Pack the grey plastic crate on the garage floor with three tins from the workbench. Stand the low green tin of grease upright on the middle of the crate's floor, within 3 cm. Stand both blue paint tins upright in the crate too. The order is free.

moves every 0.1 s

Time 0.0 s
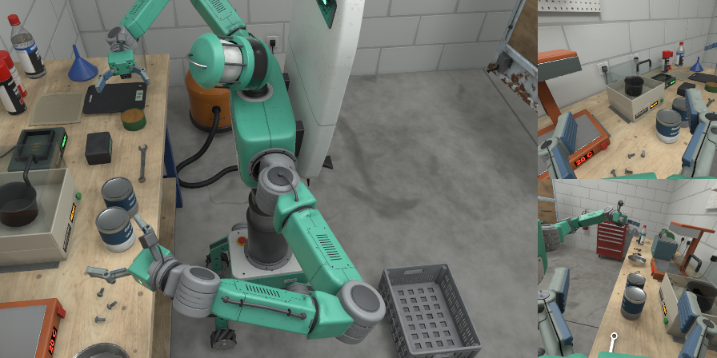C547 R398700526521507403402504479116e433672646 L423695388416507553553488584116e546724366

R501499501 L501498501
R502490500 L494489504498501499500
R504477497501501498500 L484476508496501497500
R506467495 L473464512494502494500
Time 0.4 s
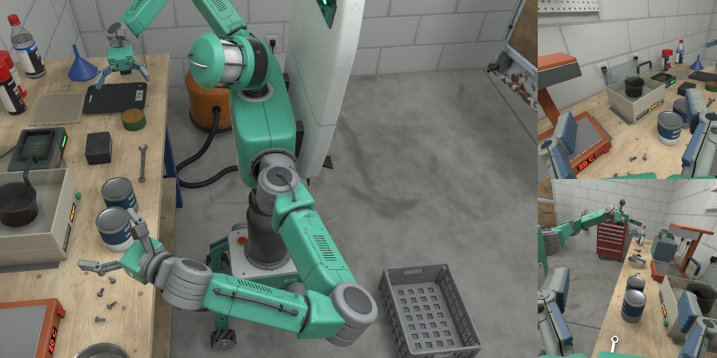C547 R398696525521507402402506479116e434670645 L420691389417510554553489584116e542722364

R507464495502501497500 L468460515493503493500
R506468496 L464460519492503492500
R505475497501501498500 L463463523491503492500e415491492
R503484499 L461470528490503491500e420482500
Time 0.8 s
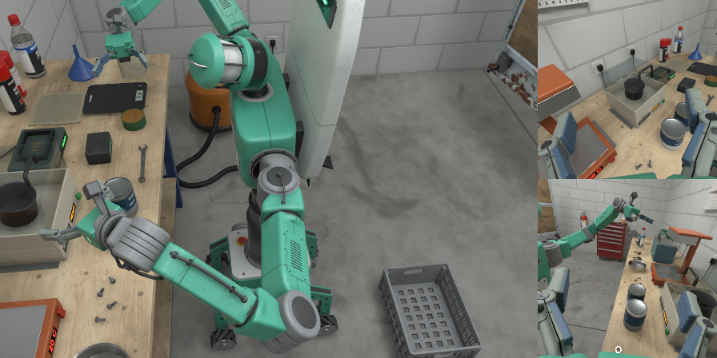C547 R401683522520509402402509481116e440663643 L403675396422528556556492582116e511717358

R502492501 L460478534489504491500e431472507
L462491540489504491500e441471512
L465505543489503490500e453473514
L471519543489503490500e470474513
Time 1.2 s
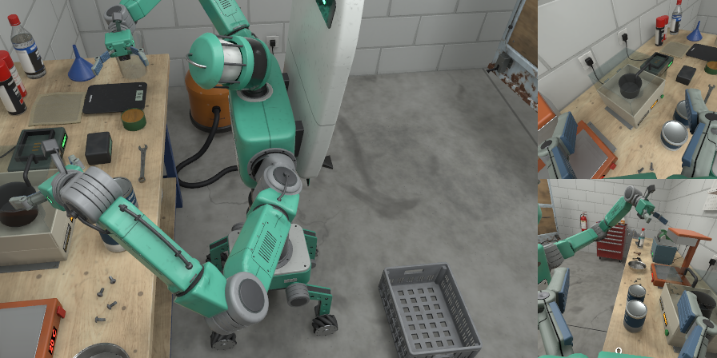C547 R400682523520509402402510481116e440662643 L387674412431547554560496580116e486706362

L478527541490503491500e483471512
L487536538490504492500e492474510
L493542536491504492500e496475509
L500546532491503492500e501478507
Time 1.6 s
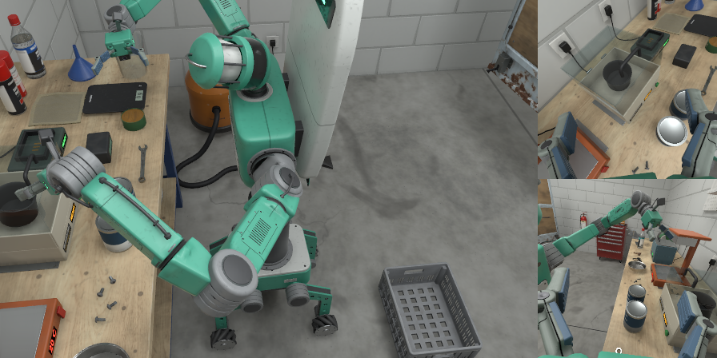C547 R401682523520509402402510481116e441662643 L381689427440562550564499577116e481695366

L506548528492503492500e504478507
L512549524494503494500e511479505
L517550520496502496500e517479504
L523550515e522481503
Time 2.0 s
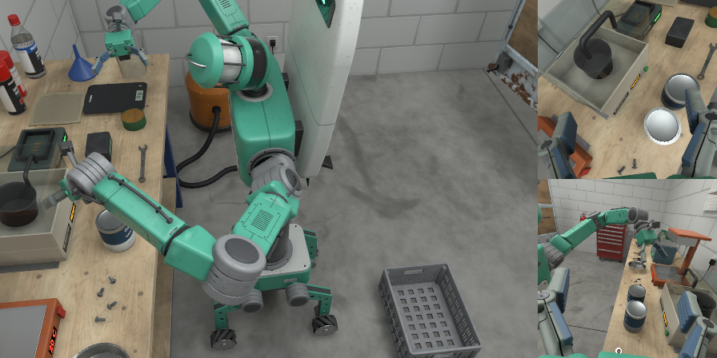C547 R401682523520509402402510481116e440662642 L386710436447570547566500575116e486686368

L527549511e525483502
L530547507e525486502
L531545504e524488502
L529538502e520490503
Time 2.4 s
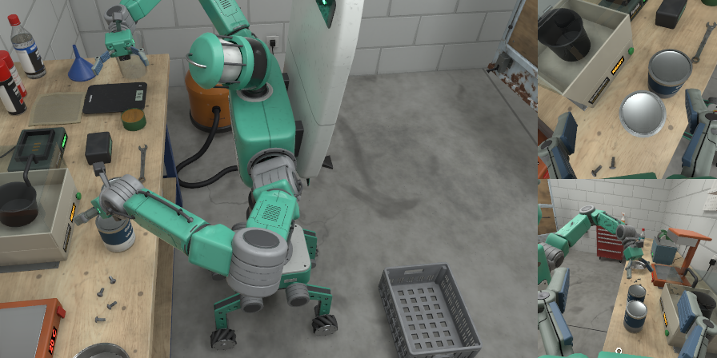C547 R401682523520509402402510481116e440662642 L396727439446570547566500575116e497680369

L525529501e515492503
L516518500e508494502
L508507500e502497501
L502501501e498499501
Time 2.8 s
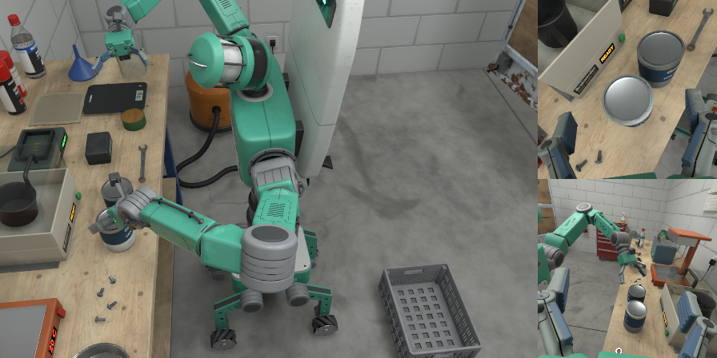C547 R401682522520509402402509481116e440662642 L403736439447570547566500575116e502678370

Le496500501
hold
hold
L501498501
R502498503 L501497501
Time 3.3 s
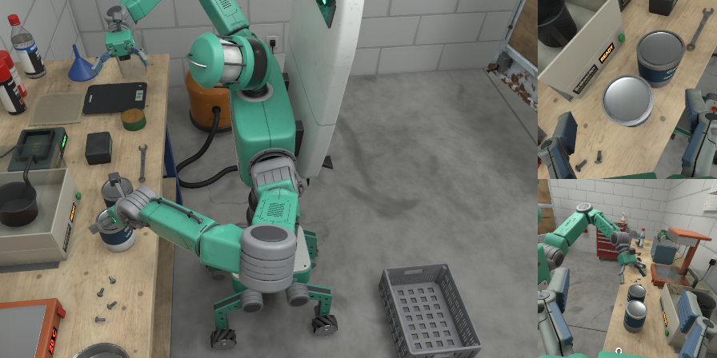C547 R401682522520509402402510481116e440662642 L403736439447571547566500575116e502678370

hold
L502497502
hold
R501498501
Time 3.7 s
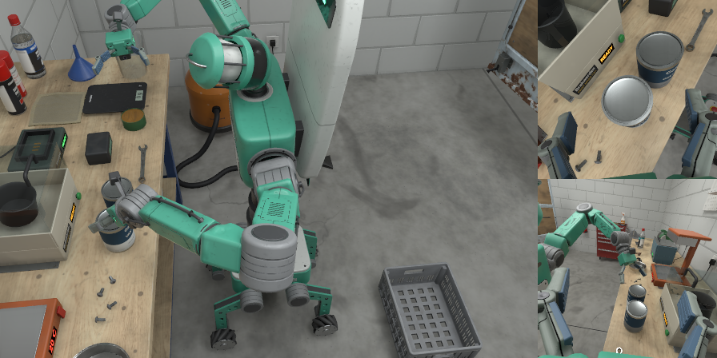C547 R401682523520509402402510481116e441662643 L403735439447571547566500575116e502678370

L500501501
L495513504
L490525508e475483513
L488531511e468477520
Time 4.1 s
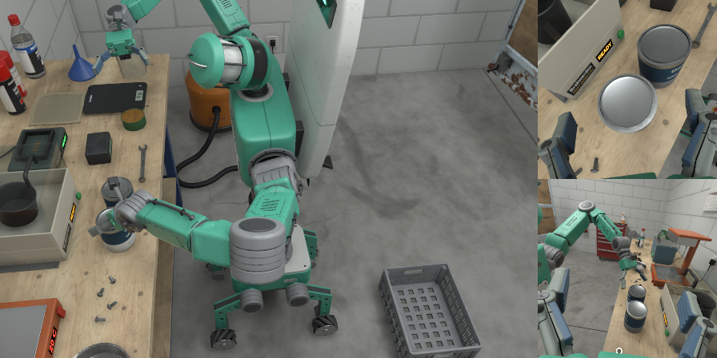C547 R401682523520509402402509481116e441662643 L400743441447571547566500575116e497675372

L489529511500499500500e467477523
L493523509e472483520
L495516506e478488516
L498508503e487494509
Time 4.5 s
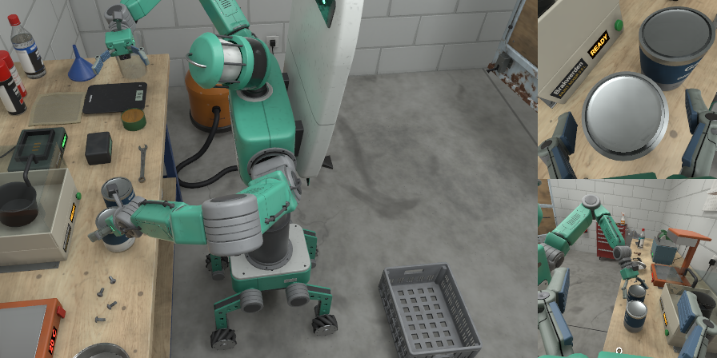C547 R401682523520509402402510481116e441662643 L397752444447571547566500575116e486667380

Le494498503
hold
L501498501500500500460
L501499501500500500460
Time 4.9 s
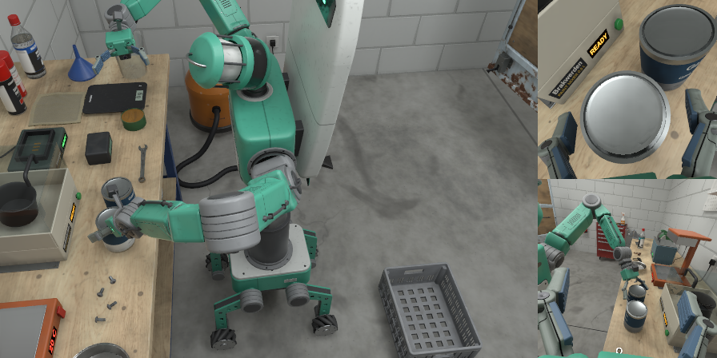C547 R401682523520509402402509481116e441662643 L397752444447571547566500575116e485666381

L501498501500500500460
hold
L501498500500500500460
L501499501500500500490
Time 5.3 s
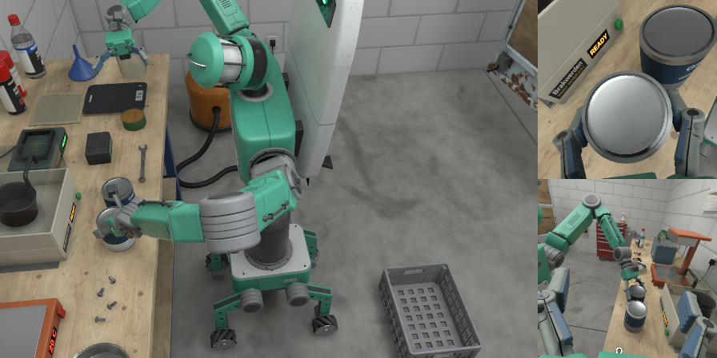C547 R401682523520509402402510481116e441662643 L397752444447571547566500575087e485666381

L501497500500500500490
L501485500500500500490e506498500
L501470500e514493502
L502454501e522488505
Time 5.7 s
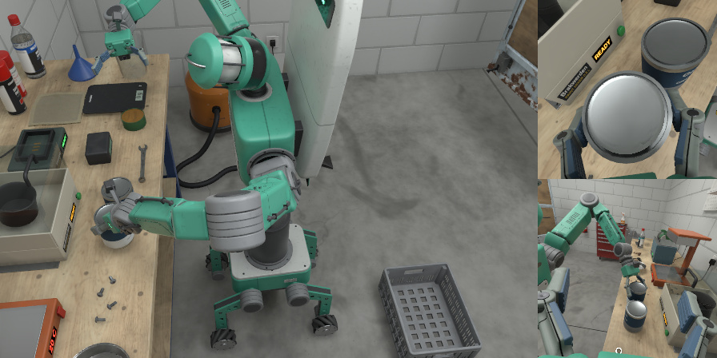C547 R401682523520509402402510481116e441662643 L397746444447571547566499575086e488665381

L505445502e526488505
L507443502e526491503
L508446503e522506490
L510455502e515522479
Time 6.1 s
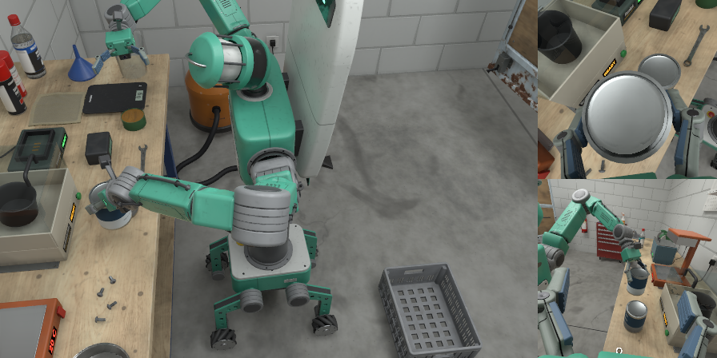C547 R401682523520509402402509481116e441662643 L399725445447571547566500575086e499662381

L511465500e509528477
L508479499e504519486
Le500508494
hold
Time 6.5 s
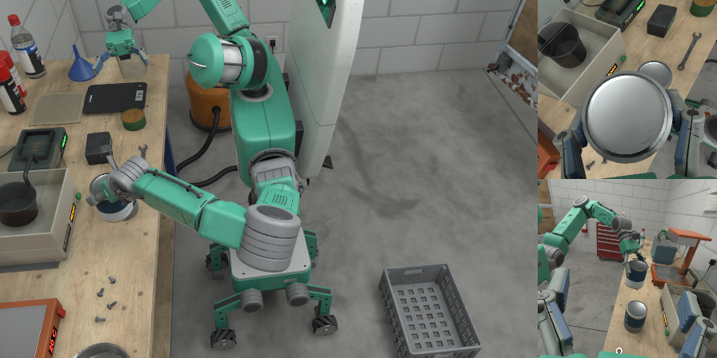C547 R401682523520509402402510481116e441662643 L401718444447571547566500575086e502670375

hold
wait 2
L503497502
L503497503
hold
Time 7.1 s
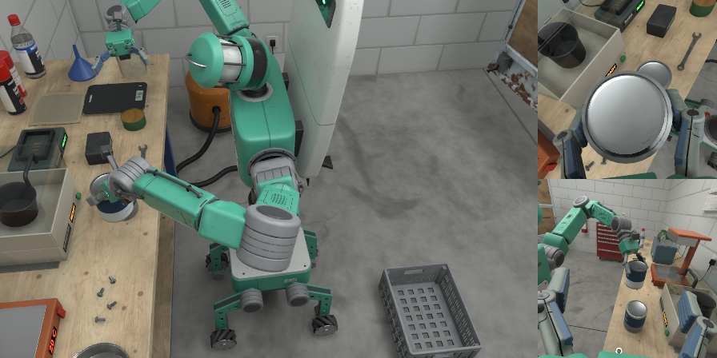C547 R401682523520509402402510481116e441662643 L402719444447571547566499575086e502669375

hold
L501496501
hold
B499500502
B496500509
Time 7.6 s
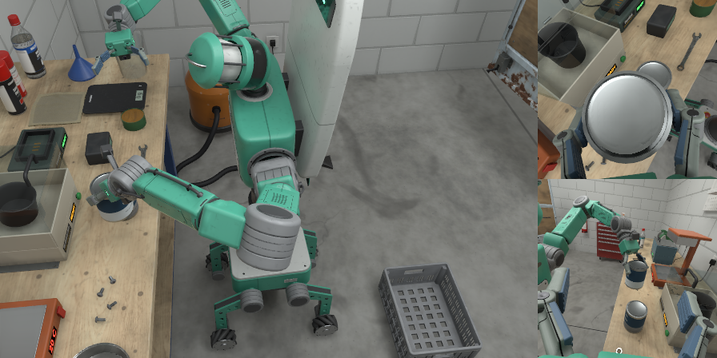C547 R401682523520509402402510481116e441662643 L402719445447571547566500575086e502669375

B492500520
B488500532
B483499542
B479499552
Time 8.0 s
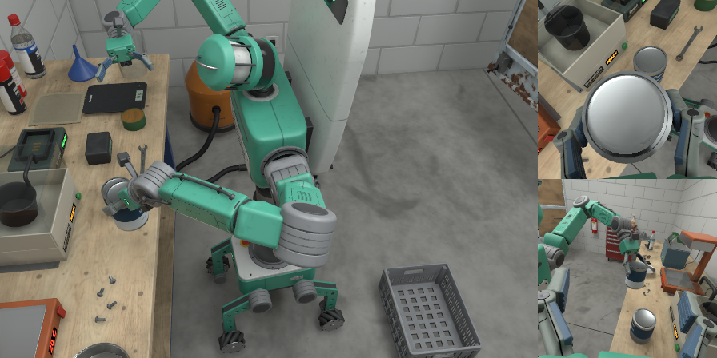C547 R406682514530509405405510471116e435662638 L415719436443571541558499582086e519669377

B476499560
B473498568
B471498574
B469497580
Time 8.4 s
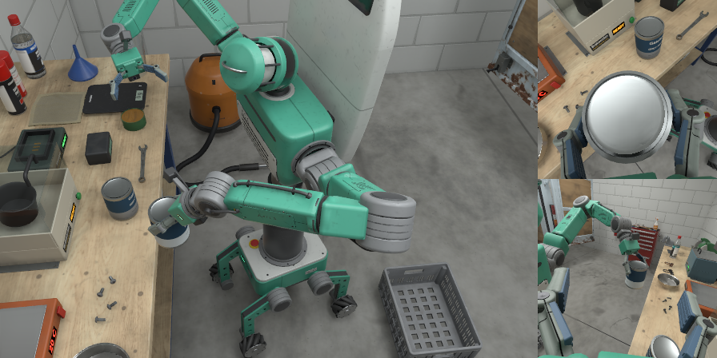C547 R421682498548509413412510453116e425662626 L445719423436571529541499591086e556669385

B468497583
B466497585
B466498585
B467498584
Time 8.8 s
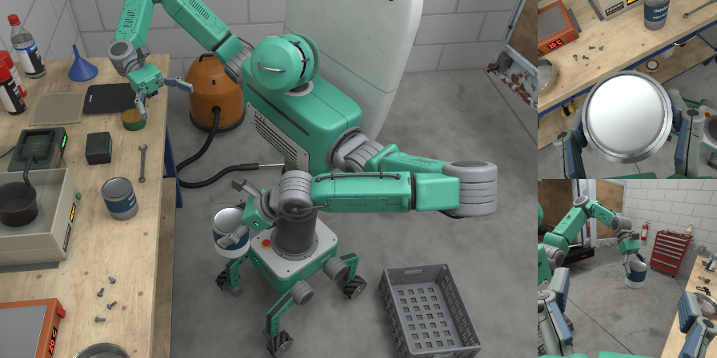C547 R442682483567509427426510433116e415662609 L483718416430571513518500598086e600669405

B468497581
B470497577
B472498571
B475499565
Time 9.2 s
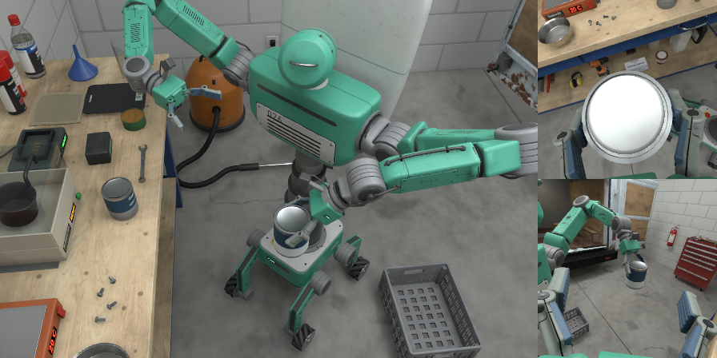C547 R463682475581509443442510419116e410662591 L517718418429571498496500600086e634669433

B478499556
B482499547
B486499537
B490499526
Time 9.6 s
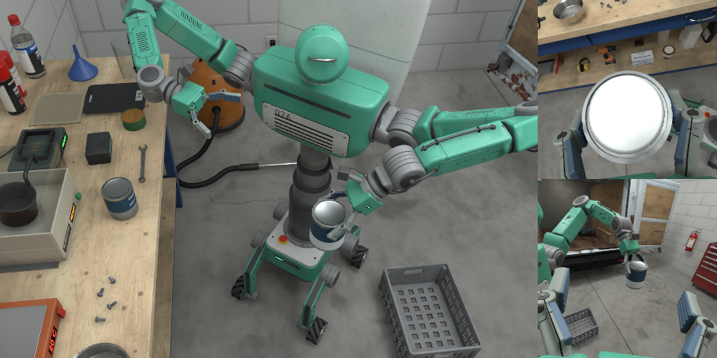C547 R476682471588509453453509412116e409662579 L537718422430571489484500599086e653669454

B494500515
hold
hold
hold
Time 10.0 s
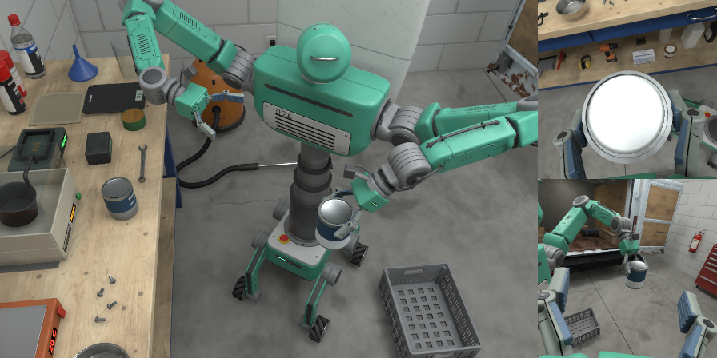C547 R478682471589509455454510412116e409662577 L540719423430571488482500598086e656669459

hold
hold
hold
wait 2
R500501502 L500499502
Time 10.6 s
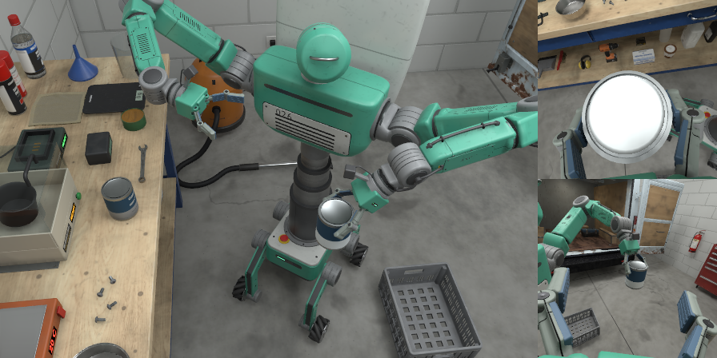C547 R478682471589509455454510412116e409662577 L540719423430571488482500598086e657669458

R500505502e500507498 L500503502e499506499
R499511502e500513498 L500509502e499513499
R499516502e500519499 L500514502e499519499
R500520502e500521498 L500518502e499521499
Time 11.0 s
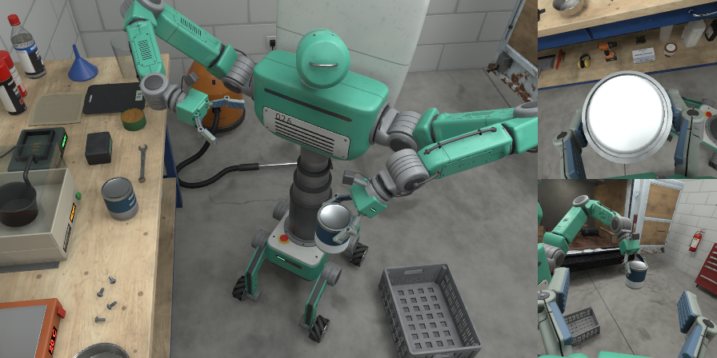C547 R478688471589509455454510412116e409666577 L539724423430571488482500598086e656674458

R500524502e499524497 L501523502e499523499
R499527502e498525497 L501525502e499523498
R499524502e498524498 L500522502e499522498
R500519502e500522498 L500517502e499521499
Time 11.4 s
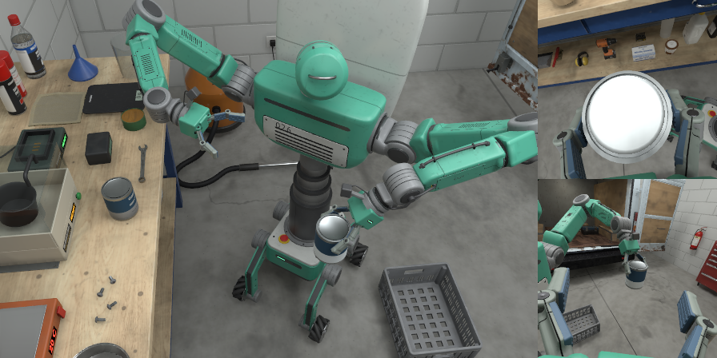C547 R478699471589509455454510412116e408676577 L540735423430571488482499598086e656683458

R500518502e501521499 L500516502e499521499
R500520502e501521498 L500518502e499522499
R499522502e500522498 L500520502e499522499
R499520502e500522498 L500519502e499522499
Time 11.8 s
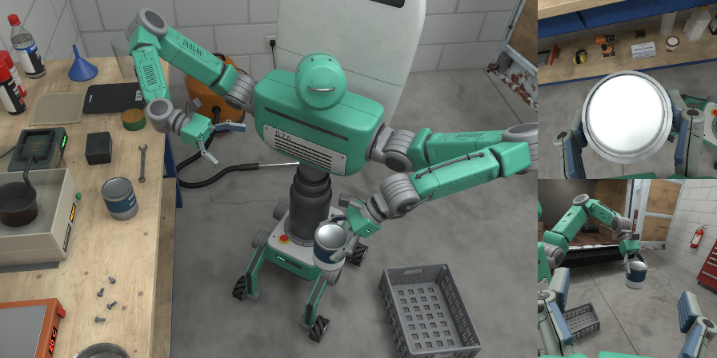C547 R478708471589509455454510412116e408685577 L540744423430571488482500598086e656692458

R500520502e499522498 L501518502e499522499
R500519502e500522498 L501517502e499521499
R500519502e500521499 L500517502e499521499
R499519502e500521499 L500517501e499521499
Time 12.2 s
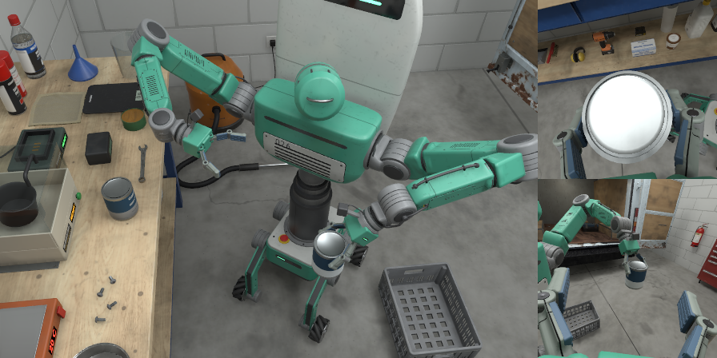C547 R478716471589509455454510412116e408694577 L539753423430571488482500598086e656701458

R500519502e500521498 L500517502e499521499
R500520502e500522498 L500517502e499522499
R500521502e500522498 L500519502e499522499
R499520502e500522498 L501519501e499522499
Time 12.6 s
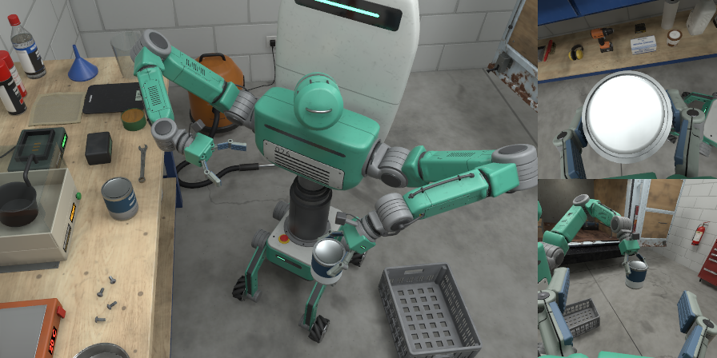C547 R478725471589509455454510412116e408703577 L540762423430571488482500598086e656709458

R499520502e500521498 L501518501e499521499
R500519502e500521498 L500517502e499521499
R500519502e500521498 L500517502e499521499
R500519502e500521498 L500517502e499521499
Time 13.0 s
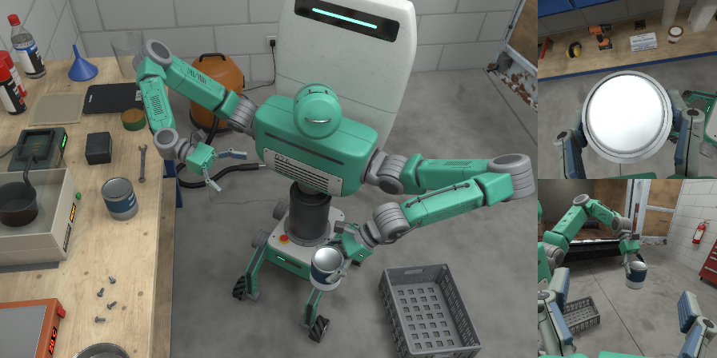C547 R478734471589509455454510412116e408711577 L540770423430571488482500598086e656718458

R500518502e501520499 L501515501e499521500
R500514502e502519499 L500512502e500521500
R500508501e502514499 L500506502e500516500
hold
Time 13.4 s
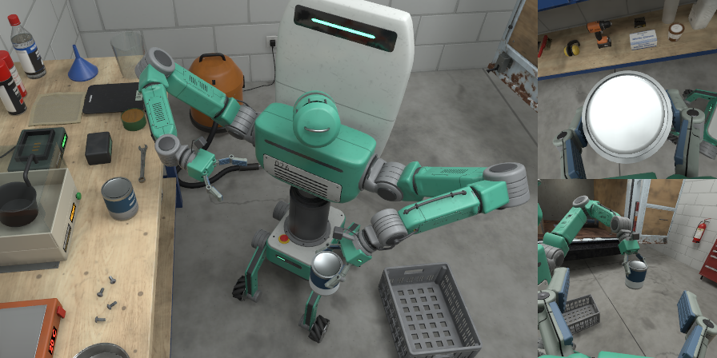C547 R478739471589509455454510412116e409719577 L540775423430571488482500598086e656726458

R500499502
hold
hold
hold
L501498501
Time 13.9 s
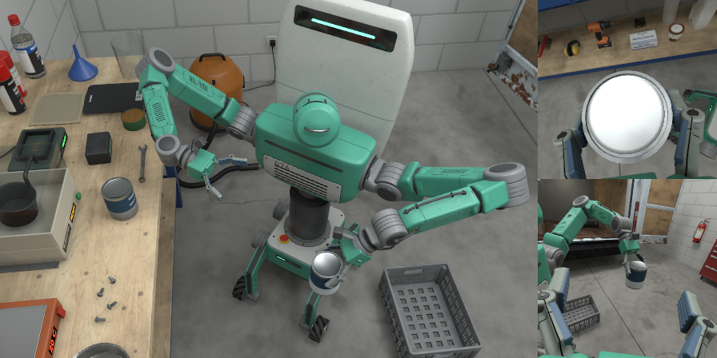C547 R478739471589509455454510412116e409719577 L539775423430571488482500598086e656726458

hold
hold
L500497502
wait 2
L506514498
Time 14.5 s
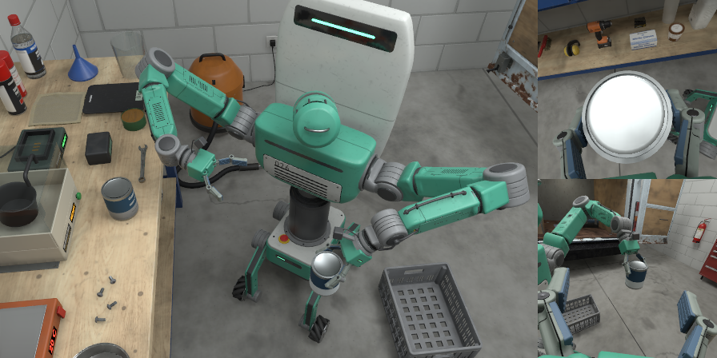C547 R478739471589509455454510412116e409719577 L540776423430571488482500598086e657726458

L513533493
L518547491e510522490
L520549491e510526489
L522550492e512526491
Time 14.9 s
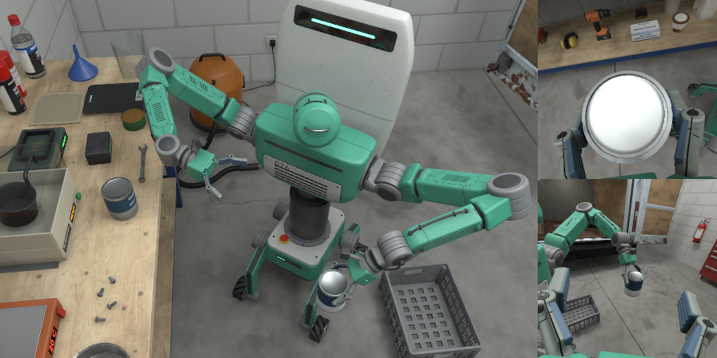C547 R478739471589509455454510412116e409719577 L547796419430570488482500598086e661734455

L524550493e512526494
L526549496e511520498
L527549499e506511500
L529546501e504504502
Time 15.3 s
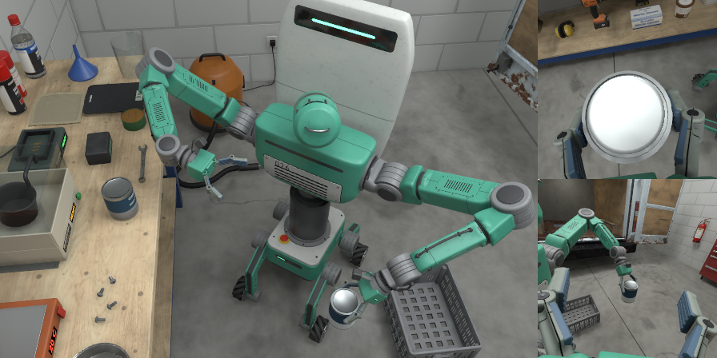C547 R478739471589509455454510412116e409719577 L556815417430570488482500598086e665743454

R499499502 L532545503500499499500e504503503
L535543505500496499500e499496503
L537543507500492499500
L539540510500488499500
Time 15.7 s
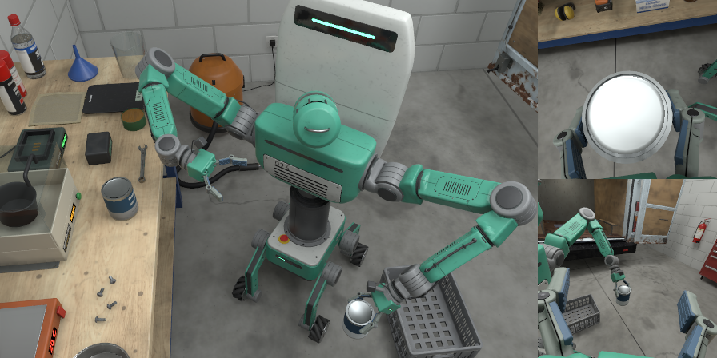C547 R478739471589509455454510412116e409719577 L572837419431570482475500597086e666742456

L540538513500486499500
L541536515500485499500
L542535517500485499500e491499491
L543532519500484500500e486501485
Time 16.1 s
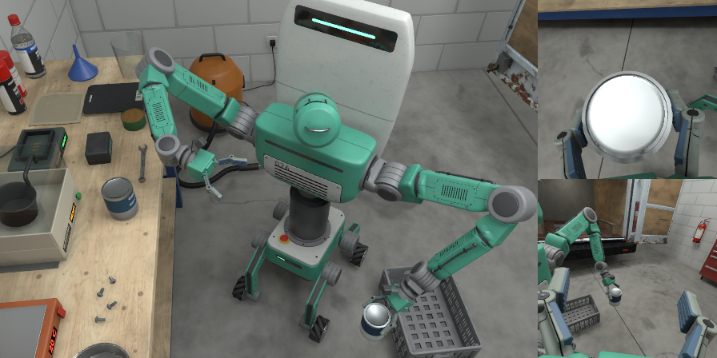C547 R478739471589509455454510412116e409719577 L589853425437570468455500589086e664741454

L543530520501483500500e484505481
L544529521501482500500e495515486
L544528522500482500500e509526495
L545528524500482500500e516533501
